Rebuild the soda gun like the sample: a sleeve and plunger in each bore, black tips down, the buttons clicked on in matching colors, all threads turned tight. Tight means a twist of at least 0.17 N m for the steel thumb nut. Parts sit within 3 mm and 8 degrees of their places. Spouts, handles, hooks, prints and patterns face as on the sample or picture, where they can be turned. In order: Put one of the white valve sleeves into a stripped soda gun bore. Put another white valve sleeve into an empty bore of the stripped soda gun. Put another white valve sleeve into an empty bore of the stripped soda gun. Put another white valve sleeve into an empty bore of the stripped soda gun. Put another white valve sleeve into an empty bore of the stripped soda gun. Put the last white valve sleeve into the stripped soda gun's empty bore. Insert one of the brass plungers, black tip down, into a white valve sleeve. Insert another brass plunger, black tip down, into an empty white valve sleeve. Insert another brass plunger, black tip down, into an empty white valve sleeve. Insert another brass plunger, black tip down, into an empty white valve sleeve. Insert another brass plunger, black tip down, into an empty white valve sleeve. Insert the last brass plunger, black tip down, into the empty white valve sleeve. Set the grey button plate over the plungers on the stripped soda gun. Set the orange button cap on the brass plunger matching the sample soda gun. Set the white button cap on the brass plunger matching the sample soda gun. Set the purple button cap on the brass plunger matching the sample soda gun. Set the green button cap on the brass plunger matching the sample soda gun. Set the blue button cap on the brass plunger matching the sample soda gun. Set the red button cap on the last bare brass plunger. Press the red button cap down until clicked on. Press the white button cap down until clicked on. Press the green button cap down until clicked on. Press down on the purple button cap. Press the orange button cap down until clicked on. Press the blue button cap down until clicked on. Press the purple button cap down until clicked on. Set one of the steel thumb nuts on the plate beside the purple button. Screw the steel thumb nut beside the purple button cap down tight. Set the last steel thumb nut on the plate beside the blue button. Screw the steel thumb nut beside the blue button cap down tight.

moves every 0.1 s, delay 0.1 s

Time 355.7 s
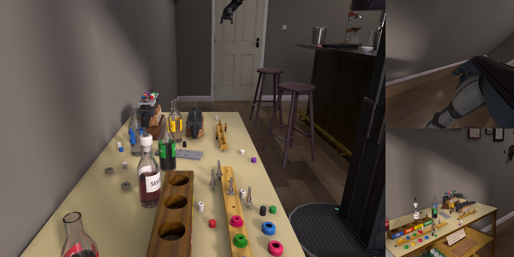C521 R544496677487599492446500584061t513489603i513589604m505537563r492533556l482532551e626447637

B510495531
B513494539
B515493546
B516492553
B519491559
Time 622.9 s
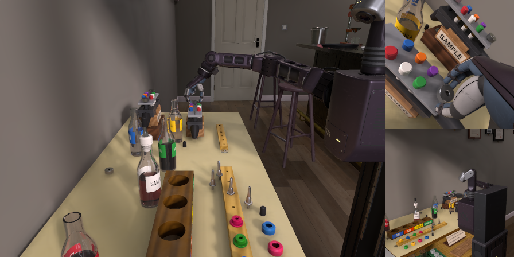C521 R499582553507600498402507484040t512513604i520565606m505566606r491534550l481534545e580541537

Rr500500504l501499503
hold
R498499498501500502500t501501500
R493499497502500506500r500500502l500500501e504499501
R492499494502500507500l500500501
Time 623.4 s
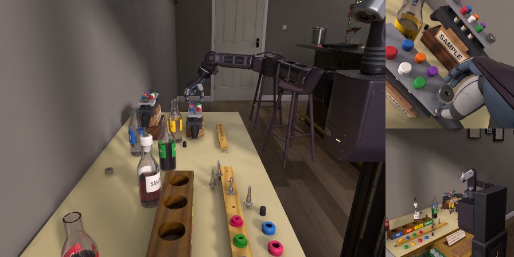C521 R498582553505600499401505484040t512513604i520565606m505566606r491534554l482533549e581541537

R494499490501500505500
R495499488
R492499489
R488500493t500506500
R487500499
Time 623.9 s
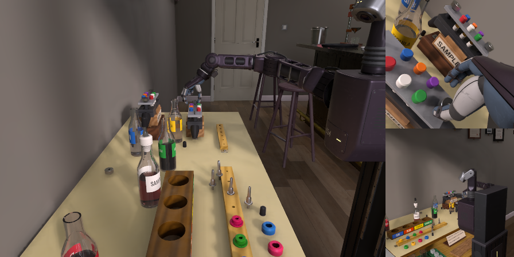C521 R494582548499600500401499484044t514509605i520565606m505566606r491534555l482533550e580541536

R488500504t497507500
R491500508t496506500
R496500511t493504500
R501500512t493500500
R506501512t493497500
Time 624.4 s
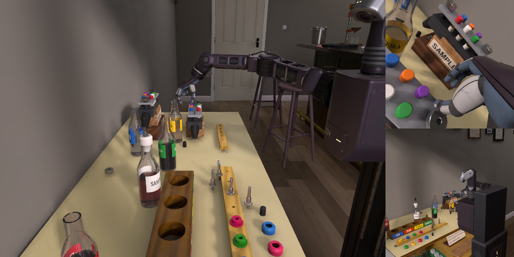C521 R489582551499600500401499484033t515520604i520565606m505566606r491534555l482533550e574541533

R510501510t495493500
R513500505t497491500
R515499500t500489500
R514499495t503490500
R511499490t505492501
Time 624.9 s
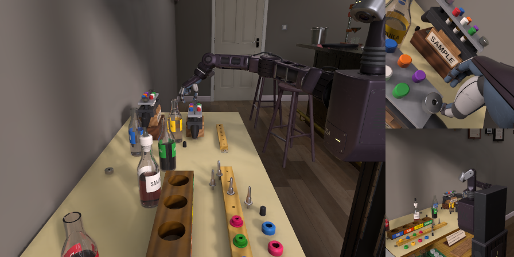C521 R494583555499600500401499484038t506515604i520565606m505566606r491534555l482533550e579542536

R506499487t506495501
R501499486t506498501
R497500488t506501500
R493500490t505504500
R490499494t503505500e489495495
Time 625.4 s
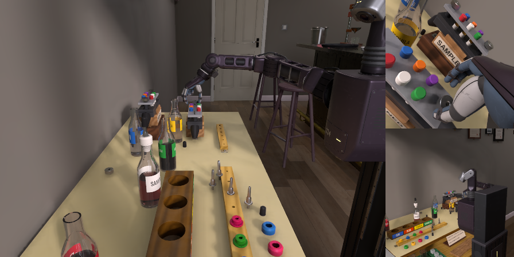C521 R495583549499600500401499484046t514507604i520565606m505566606r491534555l482533550e581542537

R488499499t501506500
R489499503t499506500
R491500507t497506500
R495500511t495505500
R500500513t492503500
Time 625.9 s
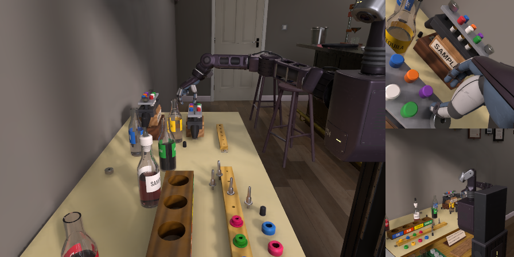C521 R489582550499600500401499484038t520515604i520565606m505566606r491534555l482533550e574541534

R506500512t491499500
R511501510t492495500
R514501506t494491500
R515500501t498488501
R514499495t501488501
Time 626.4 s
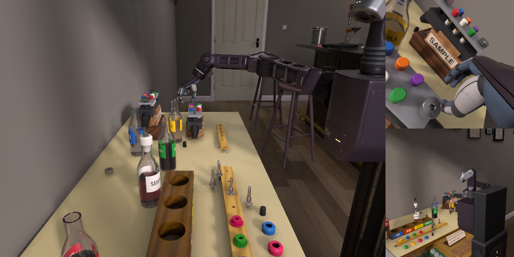C521 R492583555499600500401499484033t507520603i520565606m505566606r491534555l482533550e577541535

R512499490t504490501
R507499487t506494501
R501500486t506498501
R496500488t505501500
R493499490t504503500
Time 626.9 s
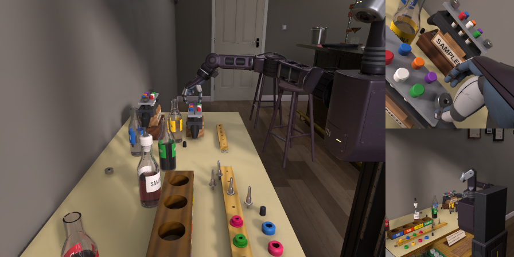C521 R496583550499600500401499484046t511507605i520565606m505566606r491534555l482533550e582542537

R490499494t503505500
R488499499t502507500
R489500503t500508500
R491500507t496508500
R496500511t494506500
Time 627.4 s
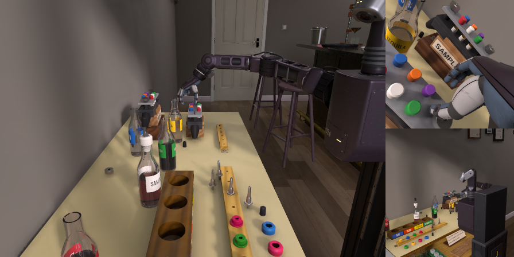C521 R490583549499600500401499484042t520511605i520565606m505566606r491534555l482533550e575541534

R501501513t492503499
R506501512t492499499
R510501510t493495500
R513500506t494491501
R516500501t497488502e514498508
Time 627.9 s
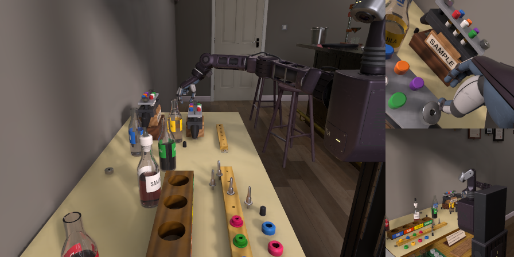C521 R491583554499600500401499484030t510523603i520565606m505566606r491534555l482533550e575542534

R515500495t500488501
R512499490t504490501
R506500488t506493501
R501500487t507497501
R499500489t507500500
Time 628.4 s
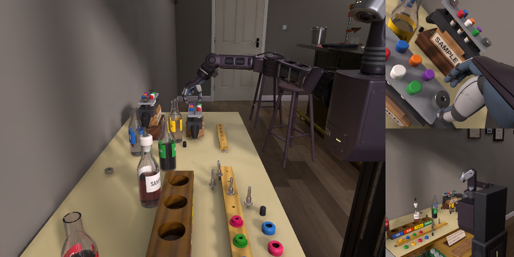C521 R496583552499600500401499484046t509507604i520565606m505566606r491534555l482533550e582541537

Rt506503500
Rt504505500
R501499499t500505500
Rt498504500
Rt498504500
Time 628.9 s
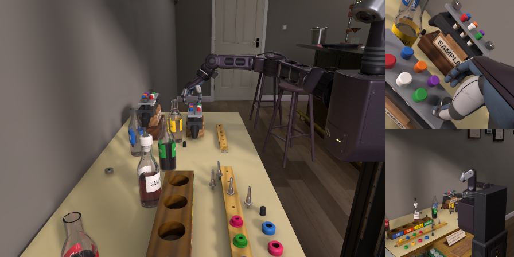C521 R496583549499600500401499484043t515510605i520565606m505566606r491534555l482533550e582541537

R499499498t498504500
R498499497t498505500
R496500496
R495500496
R495500497t497506499
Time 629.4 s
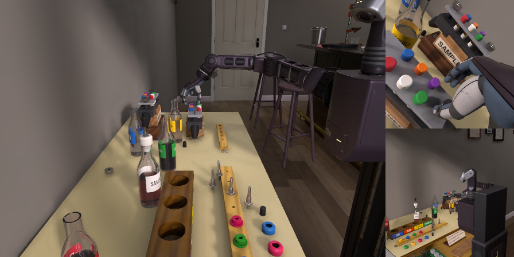C521 R494583548500600500401500484042t514511605i520565606m505566606r491534555l482533550e581541537

R495500498t497506499
R494499499t496506499
R494499500
R495500501t495504499
R496500502
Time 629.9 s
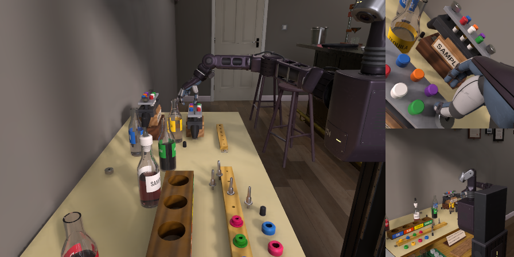C521 R491583548499600500401499484036t515516604i520565606m505566606r491534555l482533550e578541536

R496500503t494501500
R497500504t494498500
R498499504t495496500
R499499504t496494500
R499500504t496493501
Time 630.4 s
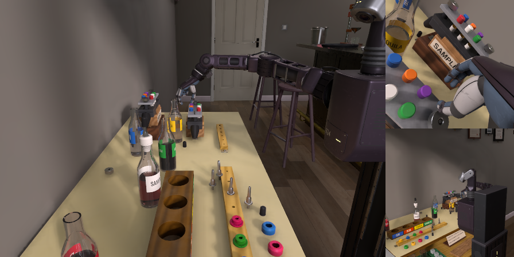C521 R489583550499600500401499484034t512519604i520565606m505566606r491534555l482533550e575541534

R500500505t497492501
R502500505
R503500505t498491500
R504500505t499490500
R505501506t499489500
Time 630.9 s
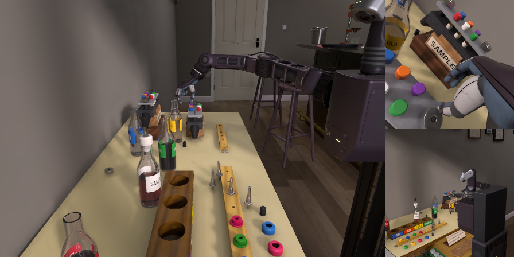C521 R489583552499600500401499484035t511518604i520565606m505566606r491534555l482533550e573541533

R506501505t499488500
R506501504t499487501
R507500503t501486501
R501499498
Rt504486500
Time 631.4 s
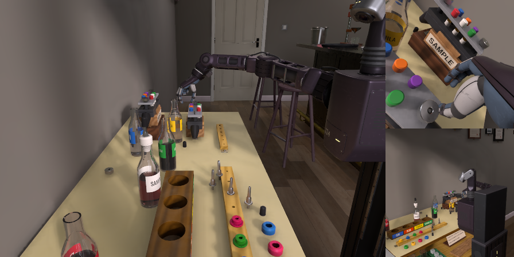C521 R489583554499600500401499484039t508514605i520565606m505566606r491534555l482533550e573541533

Rt505488500
Rt507490500
Rt508491500
Rt509491500
R503500500t510491500
R504500506t510492500
R508500508t510492500
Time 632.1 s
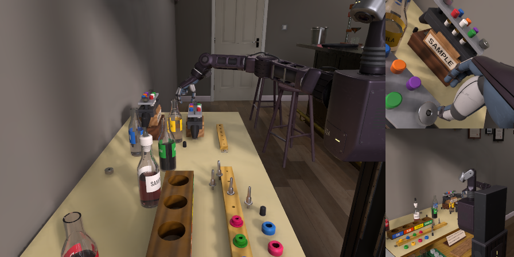C521 R489583555499600500401499484041t510512604i520565606m505566606r491534555l482533550e572542533

R516500505
R522500497
R525500487
R521499484500497500500t499502500i500498499m500499499
R511499489500491500500t496513500i500495499m500496499r500500499l501500499
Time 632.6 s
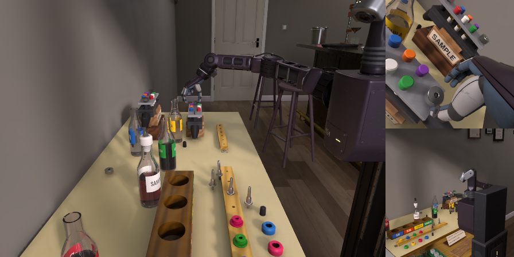C521 R498583554499600500401499484048t518505604i520565606m505566606r491534555l482533550e584543538

R503499496500486500500t495505500i500497500m500497500r501500500l501500500
R500500499500484499500t497506500r501500500
R500499499500484499500t498504500i500499500m500499500r500500501
R500498498500484500500t500512498i499495499m500495498r499500498l500500499
R501498498500487500500t500502500i500499500m500498500r499500500l500500501
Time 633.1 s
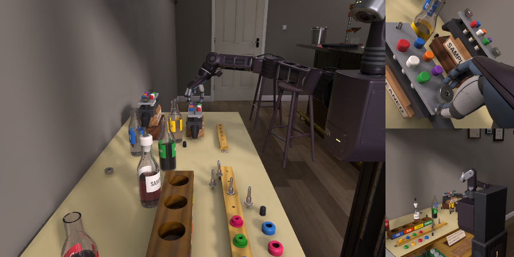C521 R499583552500600500409500459033t513516604i520561605m505562605r492534555l483533550e578543536

Ri500502500m500501500l500500501
Rt499497501m500503501r500500501l500500501
R501499499500500500500
hold
hold
R501501500500502500500t500507499i500496500m500495500
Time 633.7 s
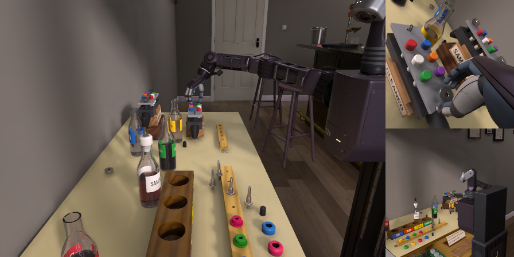C521 R499583552500600500413500451033t512516605i520562605m505562605r491534555l482533550e576543535

R501503500500503500500
Rt500506500i500496500m500495500
R501500499500501500500t500499500i500496500m500495500
R500500499500501500500i500496500m501500500
Ri500496500
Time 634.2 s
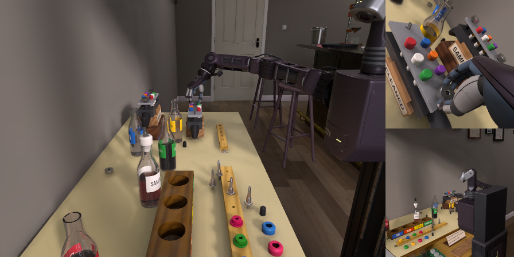C521 R499583553500600500411500454024t512520605i520557605m505557606r491534555l482533550e577544536

R501500499500501500500t501509499i500499500m500496499
R501499499500502500500t502522494i499492497m499489496r500500498l500500498
Rt502523493i499491497m499489496l501500498
R500499499501503500500t502523491i498489496m500488495r500500497l501500498
R500499499501509500500t502526490i498488496m500486494l501500498
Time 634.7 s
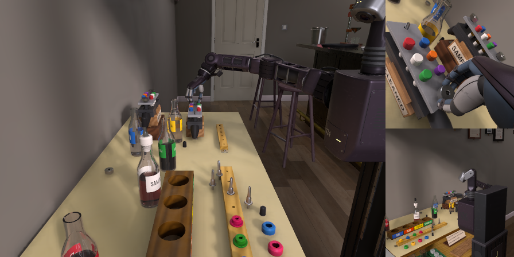C521 R499584553500600500410500456020t513523604i520555605m505556605r491534554l482533549e578544536

R500499499500516500500t503529488i498486495m499484493r500500498e515496505
R500499499500519501500t503527489i498487496m499485494r500500498l500500498
R501499499500520501500t504529488m499485493r500500498l500500498
R500499499500520500500t506532485i497486495m499483492r500500498
R500499499500520500500t507534484i497485494m499481491r500500498l500501498
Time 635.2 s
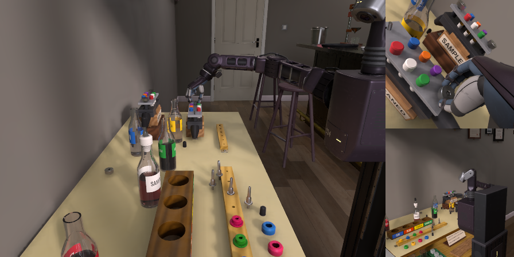C521 R499584552500600500401500484019t509523604i520554605m506556605r492534551l482533546e586543539

R500499500500520500500t508534484m499481491r500501498
R500499500500519500500t510533484r500501498
R500499500500515500500
R500499500500510500500
R501499500500507500500t512534484i498487495r500501499l500501499
